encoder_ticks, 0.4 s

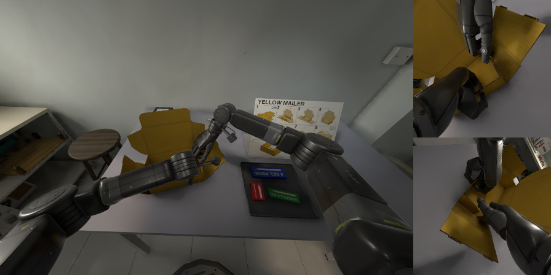R joints 80 36 -74 81 91 -76 -53, 546 -157 72, 10 -25 -96, -4 97 -25, 0, tips 65 95 79, 24 82 106, 5 83 110, -13 79 106, -32 69 91. L joints 71 12 -80 102 36 -96 84, 451 -45 37, -13 -1 -99, -99 -1 13, 0, tips 17 -37 104, 20 -52 103, 6 -46 62, -10 -43 56, -22 -42 51. Torso joints 219. Base. Head -15 36. Camera 132 -23 563, 72 -20 -67, -25 -97 3
2961,2454,1205,2964,3080,1180,1443,0,65,95,79,24,82,106,5,83,110,-13,79,106,-32,69,91,2851,2181,1135,3212,2459,956,3000,0,17,-37,104,20,-52,103,6,-46,62,-10,-43,56,-22,-42,51,219,0,0,2048,1882,2453

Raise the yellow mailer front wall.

2963,2423,1202,2901,3123,1119,1458,0,65,96,80,23,81,105,5,85,112,-13,79,106,-32,69,91,2845,2179,1129,3192,2457,970,2993,0,20,-55,94,22,-40,98,6,-45,63,-11,-44,55,-22,-42,51,218,0,0,2048,1883,2453
